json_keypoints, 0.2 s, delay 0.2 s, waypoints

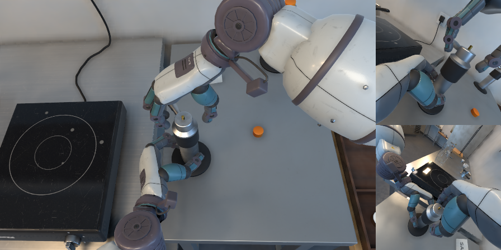R 815 342 180, 0 0 -100, -2 100 0, 66, tips 21 15 153, 30 100 154, 5 102 155. L 804 348 53, 57 -65 -50, -76 -65 -1, 36, tips 22 -29 153, 30 -85 155, 6 -86 155. Camera 488 292 703, 51 7 -86, -1 -100 -9
{"right": {"points": [815.5, 342.2, 299.8, 816.4, 299.3, 179.7, 814.3, 385.2, 179.8], "thumb": [21.2, 14.8, 153.1], "index": [30.3, 100.3, 154.4], "middle": [5.2, 102.0, 154.7]}, "left": {"points": [735.4, 426.5, 113.7, 782.2, 329.9, 53.2, 824.9, 366.6, 53.7], "thumb": [21.8, -28.8, 153.3], "index": [30.0, -84.8, 154.5], "middle": [6.0, -86.2, 154.8]}}

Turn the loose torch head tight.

{"right": {"points": [803.5, 346.4, 277.8, 804.3, 303.5, 157.8, 802.4, 389.3, 157.8], "thumb": [21.5, 14.6, 153.2], "index": [29.9, 100.3, 154.4], "middle": [5.2, 101.8, 154.7]}, "left": {"points": [735.3, 426.5, 113.5, 787.5, 334.4, 53.3, 819.2, 361.8, 53.5], "thumb": [26.1, -58.0, 145.2], "index": [29.8, -65.9, 149.3], "middle": [6.5, -74.6, 150.4]}}
